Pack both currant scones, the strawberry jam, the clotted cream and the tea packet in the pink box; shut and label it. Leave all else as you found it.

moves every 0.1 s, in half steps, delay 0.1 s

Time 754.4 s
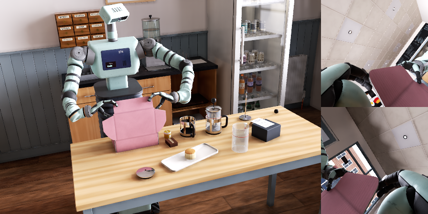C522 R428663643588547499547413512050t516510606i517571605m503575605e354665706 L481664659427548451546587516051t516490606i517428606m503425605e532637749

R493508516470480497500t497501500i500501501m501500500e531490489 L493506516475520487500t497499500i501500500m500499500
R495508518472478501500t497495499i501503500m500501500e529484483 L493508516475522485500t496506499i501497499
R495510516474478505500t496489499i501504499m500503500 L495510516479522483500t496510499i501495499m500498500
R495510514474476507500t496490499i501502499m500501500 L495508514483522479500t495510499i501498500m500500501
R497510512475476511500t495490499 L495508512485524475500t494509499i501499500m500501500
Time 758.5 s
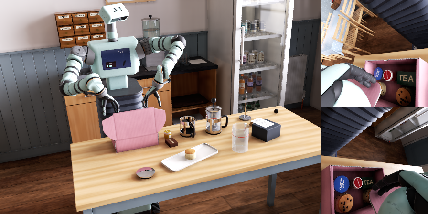C522 R422670652506596472563518576072t513497605i518581606m503581605e357643691 L480670669511596474594481471073t513503604i518418605m503417605e521596734

R500498502
R504496494500488506500t500496500i500504500m500504501 L502498494502512496500t500504500i500496500m501498501
R513496479501466512500m500505501 L507498476506532492500
R515498473508460508500t500498500 L505500472510538498500t500502500i500498500
R509506480520474497500 L503506482515526515500i500501500
R502510492529488487500t500502501i500501500 L502512492519512527500t500497501i500499500m500499500
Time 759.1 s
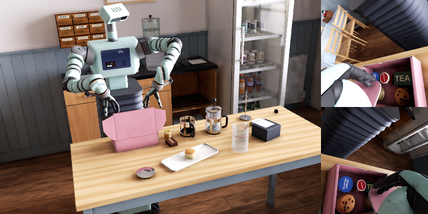C522 R425670648507597479544516589079t512493604i518585605m504585606e369635688 L481670665506597478586484451080t513507604i518415605m504415606e512601726

R500512498533496484500t500507502i500497501m499498500 L502512500519502531500t500492502i500503501m499501500
R498510506527508485500t500512502i500494502m499496500 L500510506513492529500t500487502i500506502m499504500
R493504514515520487500t500516502i499491502m499494500 L499506512505480520500t500484502i500510502m500506500
R491500516507528488500t501513501i499492501 L497502518499474514500t501486501
R493500516505528488500t501510500m500495500 L495498518497472512500t501490500i500505501
